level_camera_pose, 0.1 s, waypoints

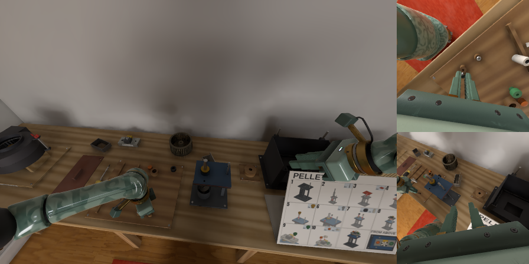R 283 350 261, -40 76 51, 79 0 62, 27. L -203 644 240, 0 100 0, -52 0 85, 10. Base. Camera 699, 0 67 74, 100 0 0
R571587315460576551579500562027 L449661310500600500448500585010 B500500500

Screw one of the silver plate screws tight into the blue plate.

R571587315460576551579500561027 L457645313500600499426501567007
